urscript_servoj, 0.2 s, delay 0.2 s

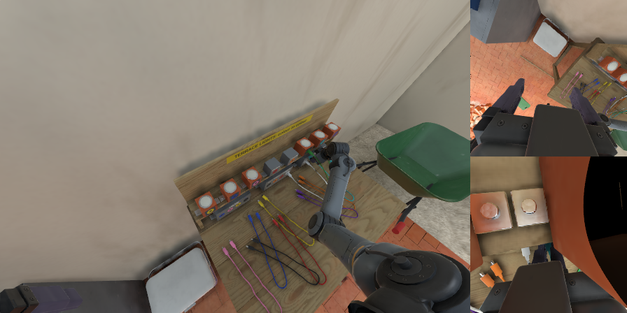R joints 18 18 64 78 -28 -79 -38, 390 -730 55, 35 -23 -91, -4 -97 23, 12. L joints 162 43 -120 129 -77 53 -169, 316 211 477, 0 0 -100, 38 -92 0, 94. Torso joints 453. Base. Camera 218 -44 778, 50 -36 -79, -58 -81 0
servoj([0.3076, 0.3083, 1.1211, 1.3679, -0.4928, -1.3827, -0.6654]) # right
rq_move(222) # right
servoj([2.8334, 0.7432, -2.0987, 2.2565, -1.3447, 0.9215, -2.9474]) # left
rq_move(0) # left
set_torso([0.453])
set_base([0.000, 0.000, 0.0000])

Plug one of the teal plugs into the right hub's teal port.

servoj([0.3115, 0.2828, 1.1750, 1.3887, -0.5332, -1.3622, -0.6880]) # right
rq_move(254) # right
servoj([2.8330, 0.7423, -2.1000, 2.2544, -1.3452, 0.9202, -2.9496]) # left
set_base([0.001, 0.000, 0.0023])
